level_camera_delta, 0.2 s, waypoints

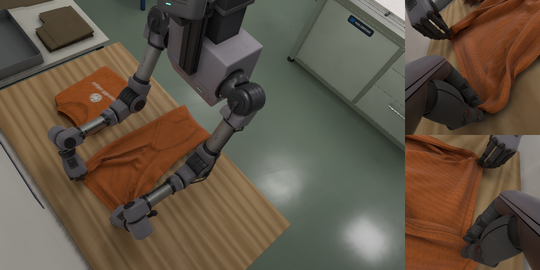R -317 1317 589, -5 100 7, 60 9 -80, 0, tips 14 36 125, 21 50 126, 5 51 127, -11 47 122, -28 49 109. L -112 1341 407, -2 100 2, 76 3 -65, 0, tips 15 -37 126, 21 -52 126, 5 -52 127, -11 -48 122, -28 -48 109. Base. Camera 1362, 14 84 53, 99 -16 0

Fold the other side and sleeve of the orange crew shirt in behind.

R508515487500500501500t504533485i499483492m500487493r500500500l500500500 L500500500t504466484i499516493m500511494r500500500l500499500 B500500500
